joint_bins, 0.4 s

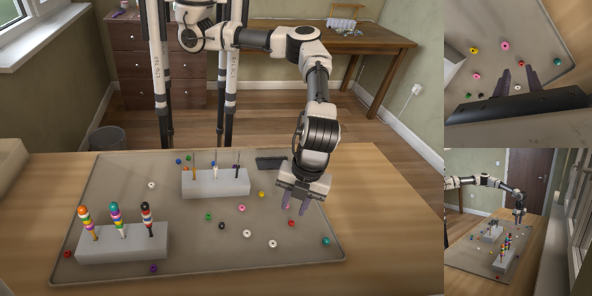R joints -61 96 101 81 -98 -79 12, 794 215 846, 1 -1 -100, 51 86 0, 32. Torso joints 614. Base. Camera 1180 -34 1366, -76 12 -63, 11 99 5

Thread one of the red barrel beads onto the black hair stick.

133 124 130 119 130 127 131 75 128 128 128 128
